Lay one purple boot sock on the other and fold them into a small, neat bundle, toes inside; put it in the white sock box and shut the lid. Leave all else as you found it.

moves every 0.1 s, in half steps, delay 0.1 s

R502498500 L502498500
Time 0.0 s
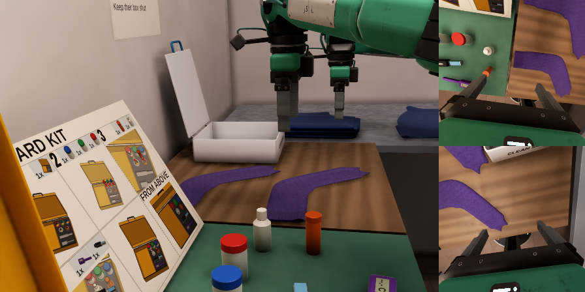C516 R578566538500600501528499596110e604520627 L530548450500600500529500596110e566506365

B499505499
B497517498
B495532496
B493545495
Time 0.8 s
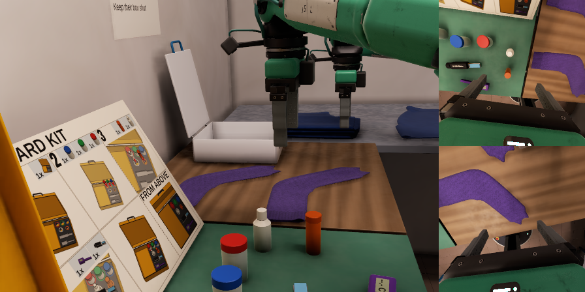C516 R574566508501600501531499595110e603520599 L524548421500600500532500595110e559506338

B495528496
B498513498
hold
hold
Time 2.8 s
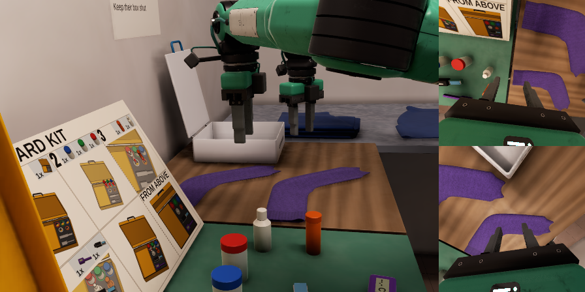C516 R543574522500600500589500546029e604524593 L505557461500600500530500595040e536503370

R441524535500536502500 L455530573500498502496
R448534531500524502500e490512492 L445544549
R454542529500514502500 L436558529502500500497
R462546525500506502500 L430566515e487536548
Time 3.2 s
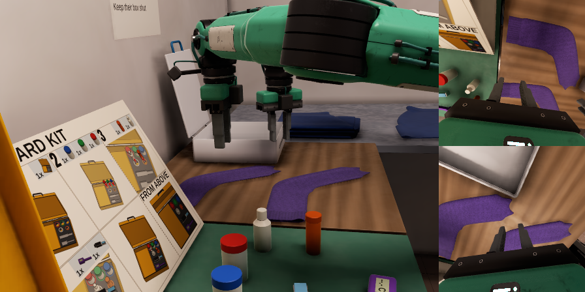C516 R532582529499600500595501531029e602527592 L492568472501600500529499596032e531508385

R468546520 L428570509502500502496
R478536514 L428570505
R486524510 L430568503500500502500
R494510504 L438558505
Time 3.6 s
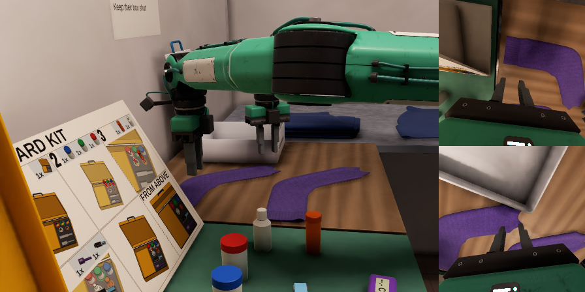C516 R527589532499600500595501531029e601531590 L478581473501600501529499596028e529517395

R500502500 L450548505
L466532504
L480518500
L490506498
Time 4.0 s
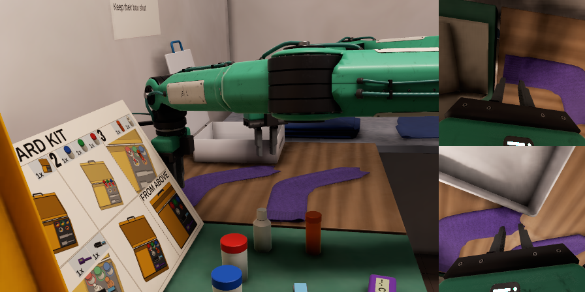C516 R527589532499600500595501531029e601531590 L470589475500600501529499596028e529523402

L498502498
hold
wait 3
R502496498 L502496498
L504494496
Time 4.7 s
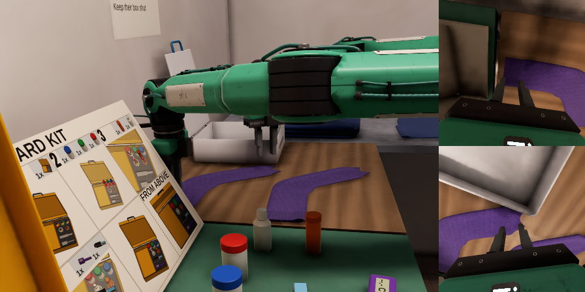C516 R527589532499600500595501531029e601531590 L469589475500600501529499596028e529523403

R504496498
hold
hold
hold
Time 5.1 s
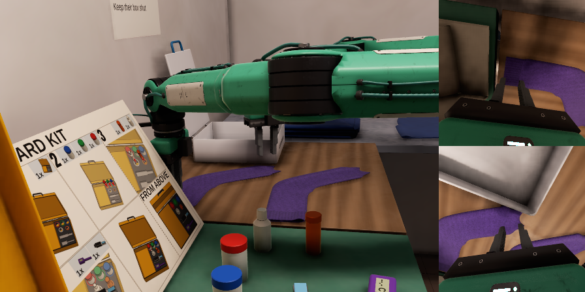C516 R527589532499600500595501531029e601531590 L470589475500600501529499596028e529523402

R500506498500502500500 L502506500
R498522496 L500522504500498500500
R496534494 L498534506
R496536496500502498500 L498538504
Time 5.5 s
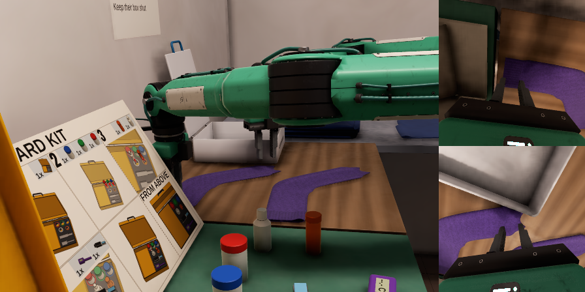C516 R526593531499600499595501530029e600534589 L469593475500600501529499596028e529526404

R498534498 L500534502
R500528498 L502526500500500500500
R502518498 L502516498
R502512498 L504512498
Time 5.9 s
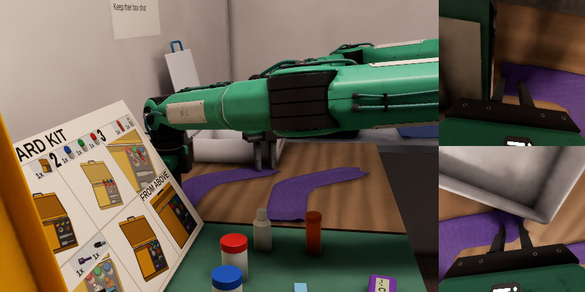C516 R526600531500600499596500530029e600537588 L469599476500600501529499596029e529529405

R502508500 L504510498
R500506500
R498508500500500500490 L504508500500500498490
R494508498 L504508504
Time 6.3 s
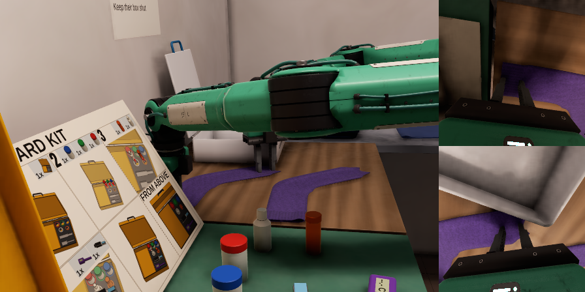C516 R526601531499600499596501530019e600537588 L469600476500600501529499596019e529530406

R492506496500500502490 L506508510502500498490
R490506496500500502491 L506508512502500498490
R492506498500500500493 L506506510502500498495
R494506498500500500495 L506506510
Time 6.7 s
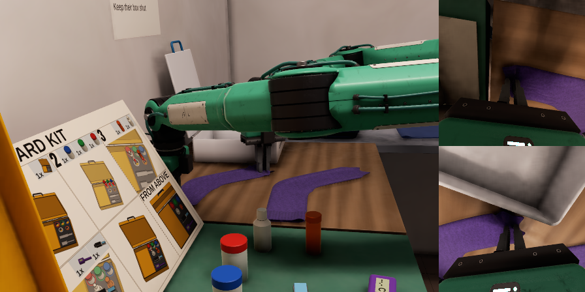C516 R524601530499600499595502530003e599538587 L469599478501600501528498596005e529530407

R496506498
hold
L504506502
L504506502502500500490
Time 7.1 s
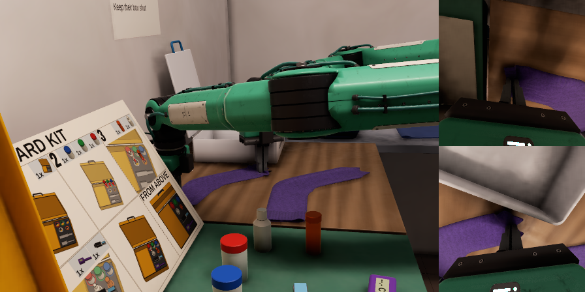C516 R523601530498600500595502530003e598538587 L470599478501600501528498596005e529530408

hold
hold
R500504500
R502496500 L504496500
R504484498 L508484500
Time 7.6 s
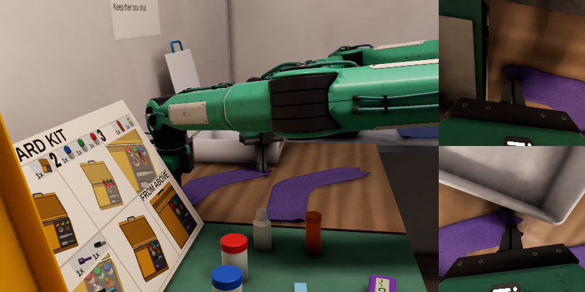C516 R523600530498600499595502530002e598538587 L470599479501600502528498596004e529530407

R506460496 L510462500
R510438496 L514438500
R518426498 L520424498500498500500
R524424500500498500500e508464510 L526424498e500458490
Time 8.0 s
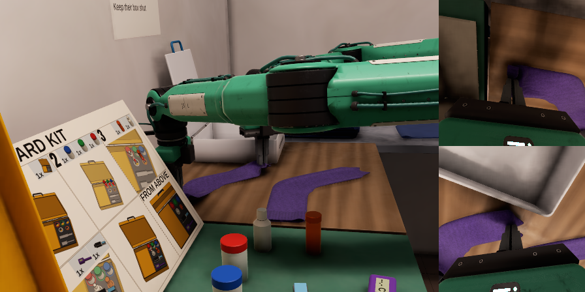C516 R524591530498600499595502530002e599533588 L472590479501600502528498596004e529525404

R532424502500494500500e512462514 L538426503498496500500
R544428507500494498500e520464520 L550426505498496500500
R556434513500494498500 L562432503498494500500
R562438515500492498500 L570438505498494500500
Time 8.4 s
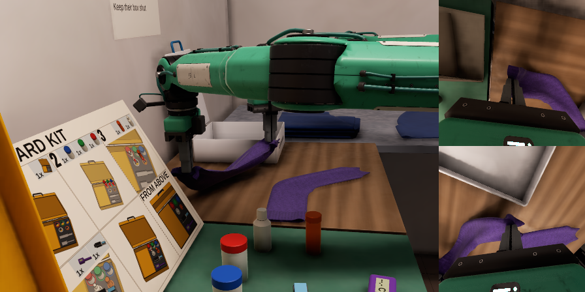C516 R532576531499600500594501533002e605525594 L480575480500600501526499597004e529515398

R570456515500492498500 L578456505498496500500
R572470515 L580470507e502480484
R572484513502498498500 L580484505500498498500e502484484
R568492511 L578494505
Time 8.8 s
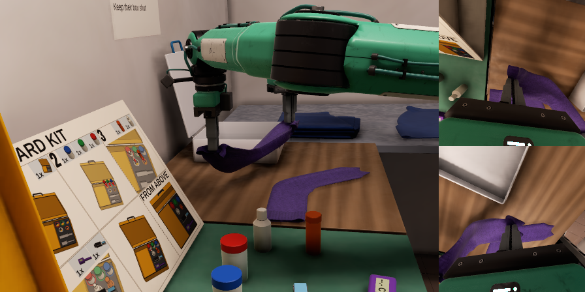C516 R547567535499600500593501537002e615522601 L497566481500600500523500597004e530509392

R552498507 L560498503
R534500505 L536498501
R516500500 L518498498
R506500498
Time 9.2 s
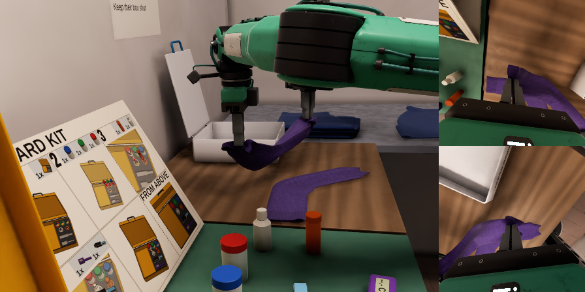C516 R557567536500600500593500537002e620522604 L508566481500600500522500597004e530509390

hold
hold
hold
R510508492 L510508492
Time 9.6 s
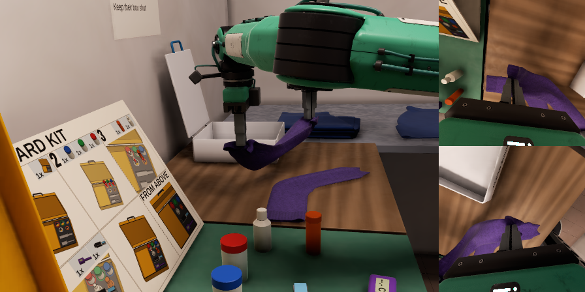C516 R557567536500600500593500537002e620522604 L508566481501600500522499597004e530509390

R522520480 L522522482500500502500
R539538465 L538540467
R553552453 L553552453e503520456
R561560447 L561560447498500500500e505522450
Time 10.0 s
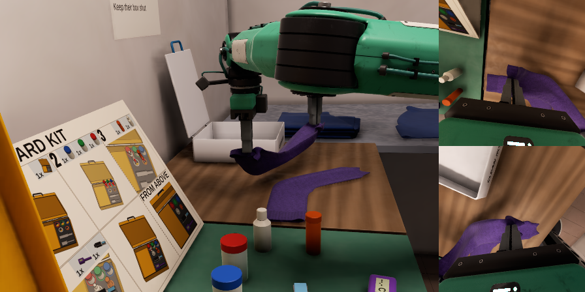C516 R563573531500600500593500537002e620526604 L514572477500600500522500597004e531512383

R563566445 L563566445e507526448
R557570449e488536492 L559570451
R549568457e490536494 L549568459
R536560471e494530496 L536562471
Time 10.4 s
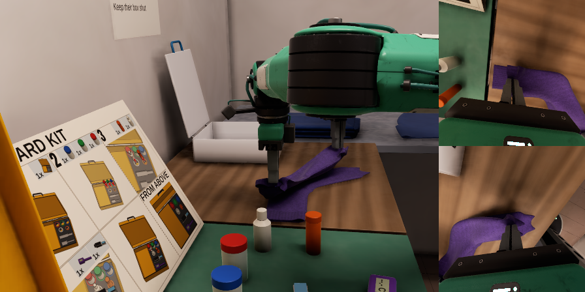C516 R575588520500600500593500537002e618533603 L527587466500600500522500597004e532517373

R524556480 L524558478
R514542490 L512542490
R508528496500500500510 L506528494500500500510
R508514500 L504514494500500500508
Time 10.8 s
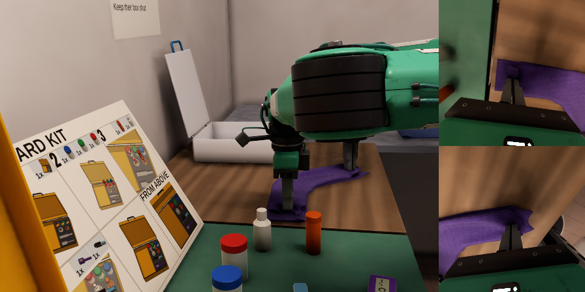C516 R580599517500600500593500537005e617539602 L531599462500600500522500597004e532523371

R508506502500500502519 L500506490500500500520
R512502504 L498502488
R514500504500500500511 L498500486500500500515
R514498506498500500500 L498486488
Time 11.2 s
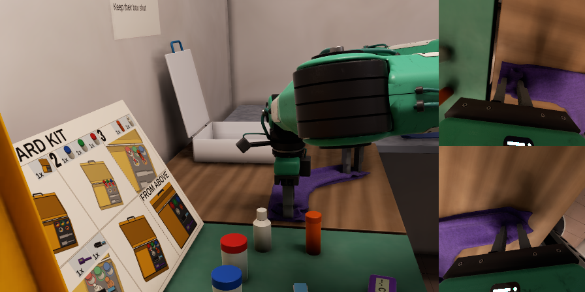C516 R582600517499600500593501537033e619539603 L531599460500600500522500597031e533523369

R512494506498500502509 L498470490
R510490506498500504500 L500450496
R508488506498500506500 L502440498
R506490506 L502452498
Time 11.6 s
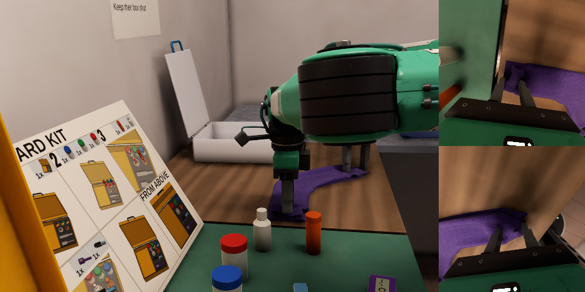C516 R584599518497600498593503537043e623539605 L530592459500600500522500597031e534519367

R504492504500500504500 L502468498500500500503
L500484500
hold
L502498500
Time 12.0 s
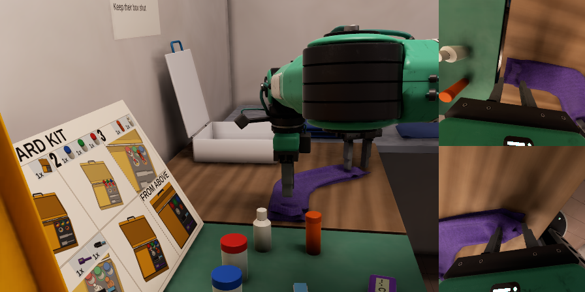C516 R584598519495600498593506537043e624538605 L530586458500600500522500597034e534517366

hold
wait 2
R502504502
R504512508500502498500
R504516510
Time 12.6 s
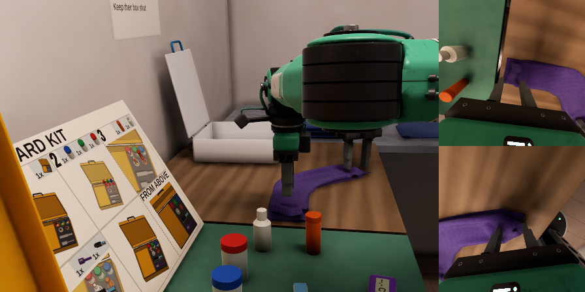C516 R584598520495600498593505537043e625539606 L530586459500600500522500597034e534517367

R504512506
R500506500500500502490
R494504496
R490504494498500504490
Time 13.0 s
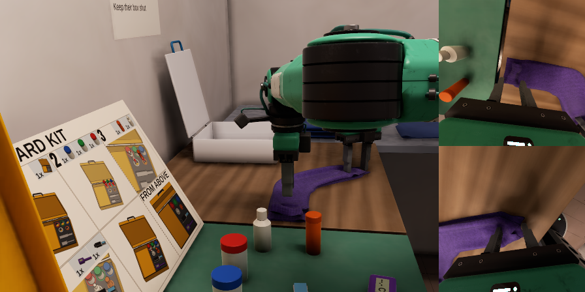C516 R584600521495600498593505537034e626539606 L530586458500600500522500597034e534517367

R488504494498500504490
R488504496498500506490
R488502494496500508490
R488502494496500508490
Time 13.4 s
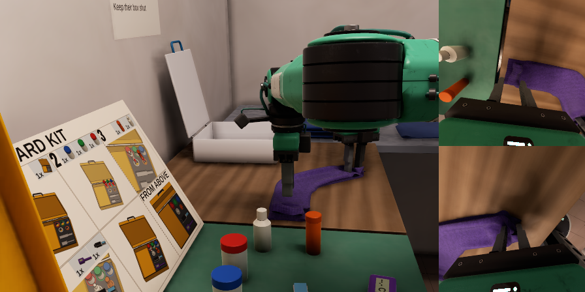C516 R582600520491600496593509536015e626540606 L530586459500600500522500597034e534517367

R490502496498500506493
R494502496498500504494
hold
R500504500500500502500
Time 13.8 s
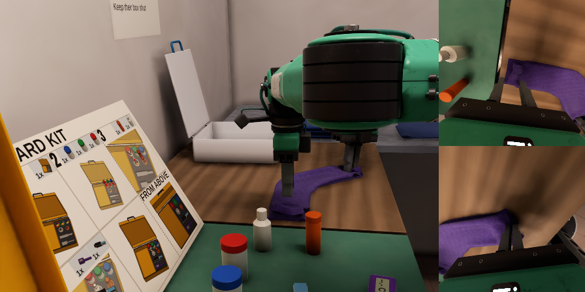C516 R580600519488599494592513536005e626540606 L530586459500600500522500597034e534517367

hold
hold
R494492496502498496500 L504486494
R486478492504494492500 L508472484
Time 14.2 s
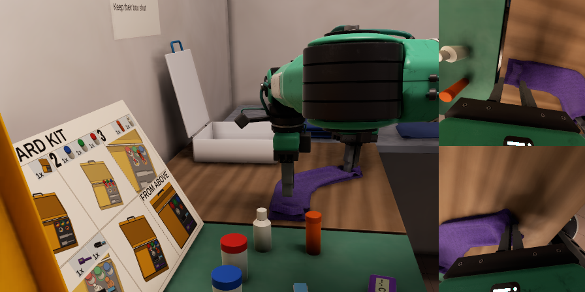C516 R580600519488599495592514536005e625540606 L530586458500600500522500597034e534517366

R472454486508490486500 L514452470e512474474
R462434479512486480500 L523436458e521464456
R450430471514482478500 L531432444
R440434467514480476500 L537442431
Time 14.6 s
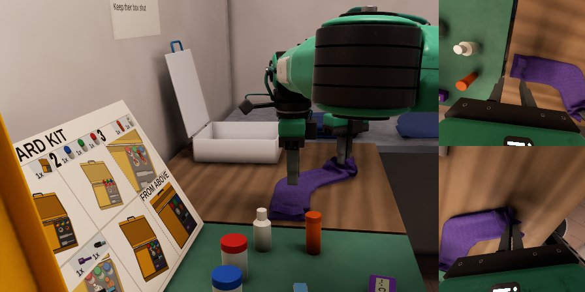C516 R573590516500600501589500545004e610533598 L534575451499600500522500597034e539511357

R429450461514480478500 L541456419
R427474455514478480500 L547472409
R429500451514478478500e413472407 L551478405
R437524449514480478500 L551482405
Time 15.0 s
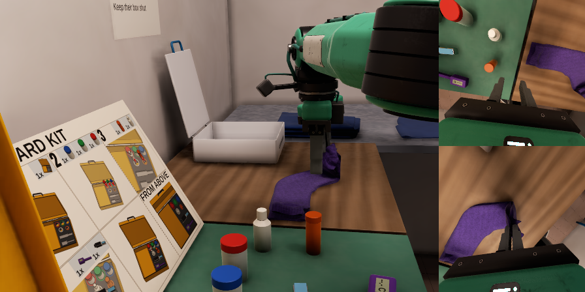C516 R555582506518597515578477558004e591526579 L544566431499600500522500597034e550510338

R449542455514486478500 L545484413
R463556465514490480508 L539488427
R472554476514494484500 L529490450
R480546482512498488510 L518492472
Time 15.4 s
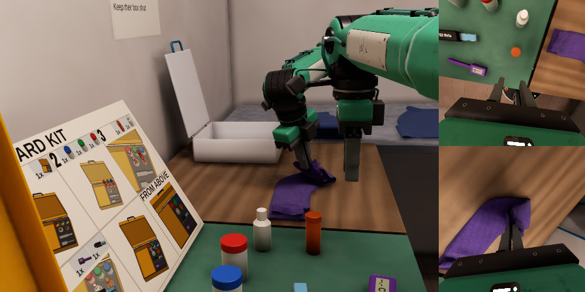C516 R546592497531591527568459561012e579530560 L552563414499600501522500597034e564514323

R484530488e477452450 L510496488e510504492
R484516488498500502510 Le502500500
R476500480490500512500
R470500470484498518500
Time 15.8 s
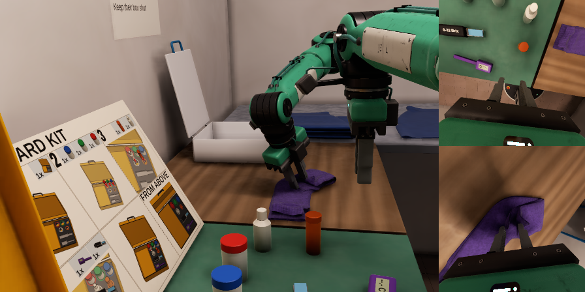C516 R541597493531591527568459561029e576525554 L553563413500600500522500597034e566514321

R463494459478490522500
R465492449476482522506
R475484444478470516500e494498486
R485480442482458510504e490496476
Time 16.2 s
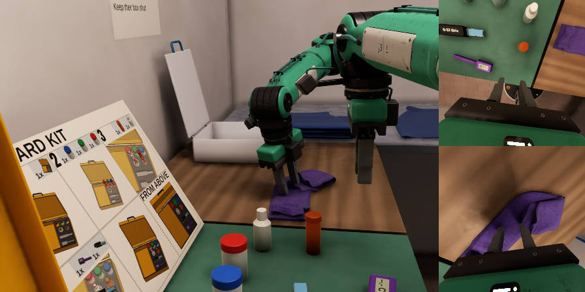C516 R534596484516597516565477572035e575525552 L553563413500600500522500597034e566514321

R493478442484452504500e490496472
R497478440486450502500e488500468
R495480438490454504500e487496458
R493486436492464506500
